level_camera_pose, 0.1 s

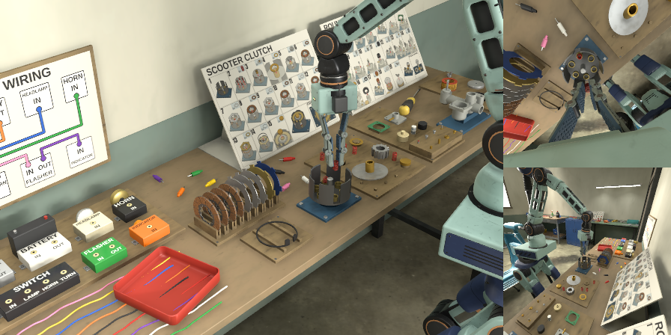R 182 813 1337, 4 99 -16, 98 0 22, 12. Base. Camera 1778, -1 53 85, 100 2 0
R545703584504599484598500522012 B500500500

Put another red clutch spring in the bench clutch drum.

R545705581504599483598500522009
